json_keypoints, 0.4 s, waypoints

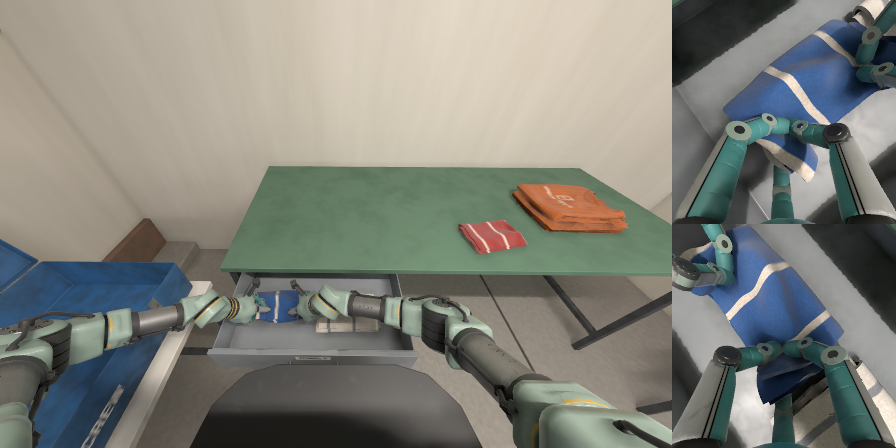R 493 126 711, 33 45 -83, 45 -85 -28, 7, tips 0 -12 144, 10 3 143, -11 5 144. L 495 257 710, 43 -34 -84, -21 -94 28, 5, tips 0 9 144, 6 4 139, -10 -10 145. Base. Head 0 42. Camera 110 2 1463, 74 0 -67, 0 -100 0
{"right": {"points": [453.3, 71.7, 809.9, 487.4, 137.7, 714.6, 499.5, 114.8, 706.9], "thumb": [0.0, -12.5, 143.9], "index": [9.6, 2.6, 142.7], "middle": [-11.0, 5.1, 144.0]}, "left": {"points": [443.4, 298.1, 810.4, 492.0, 245.4, 713.4, 497.1, 268.7, 706.5], "thumb": [0.0, 9.4, 143.9], "index": [6.4, 3.7, 139.3], "middle": [-10.0, -10.5, 144.9]}, "base": [0.0, 0.0, 0.000], "head": [0.001, 0.733]}

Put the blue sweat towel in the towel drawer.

{"right": {"points": [443.9, 73.4, 807.4, 472.1, 144.4, 712.1, 492.5, 104.9, 699.8], "thumb": [0.0, 13.5, 126.3], "index": [-21.1, -12.4, 115.4], "middle": [22.3, -12.6, 115.2]}, "left": {"points": [435.2, 297.5, 808.0, 478.8, 236.4, 711.5, 488.3, 281.6, 699.0], "thumb": [0.0, -16.5, 125.3], "index": [-20.5, 11.8, 117.5], "middle": [21.8, 12.6, 114.7]}, "base": [0.0, 0.1, 0.000]}
